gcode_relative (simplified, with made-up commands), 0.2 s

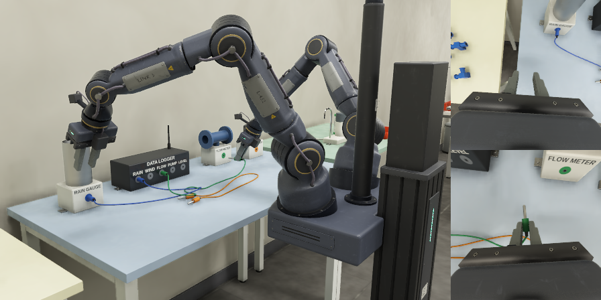R 580 -196 831, 46 10 -88, 21 -98 0, 13. L 467 562 979, 47 1 -88, 0 -100 -1, 30. Base. Camera -494 1115 1259, 64 -73 -23, -75 -66 -1

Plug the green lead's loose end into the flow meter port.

T1 G91 G1 X24.5 Y-41.0 Z-2.8 A0.2 B0.3 C-7.0 S0.0
